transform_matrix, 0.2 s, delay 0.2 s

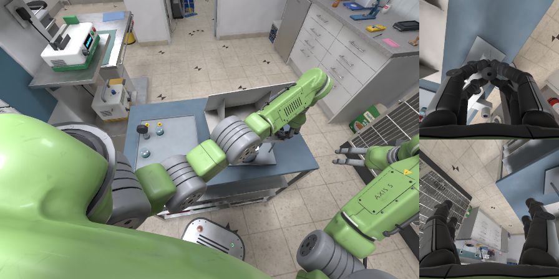R 493 -351 280, 41 -15 -90, 3 99 -15, 126, tips 18 -74 147, 18 74 147, -18 74 147, -18 -74 147. L 585 -101 194, 0 1 -100, -55 -83 -1, 3, tips 19 9 146, 18 -10 146, -18 -8 146, -18 10 146. Base. Head 23 57. Camera 97 26 762, 50 21 -84, 39 -92 0
right matrix: -0.912 0.032 0.409 0.493 -0.033 0.988 -0.151 -0.351 -0.409 -0.152 -0.900 0.280; gripper: 0.126; thumb: 0.018 -0.074 0.147; index: 0.018 0.074 0.147; middle: -0.018 0.074 0.147; ring: -0.018 -0.074 0.147
left matrix: 0.835 -0.551 0.003 0.585 -0.551 -0.835 0.007 -0.101 -0.001 -0.007 -1.000 0.194; gripper: 0.003; thumb: 0.019 0.009 0.146; index: 0.018 -0.010 0.146; middle: -0.018 -0.008 0.146; ring: -0.018 0.010 0.146
base: 0.000 0.000 0.000
head: 0.406 0.998

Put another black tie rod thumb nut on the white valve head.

right matrix: -0.912 0.032 0.408 0.493 -0.034 0.988 -0.152 -0.351 -0.408 -0.153 -0.900 0.280
left matrix: 0.628 -0.778 0.003 0.586 -0.778 -0.628 0.008 -0.102 -0.005 -0.007 -1.000 0.195; gripper: 0.006; thumb: 0.019 0.010 0.146; index: 0.018 -0.011 0.146; middle: -0.018 -0.010 0.146; ring: -0.018 0.011 0.146
head: 0.404 0.998
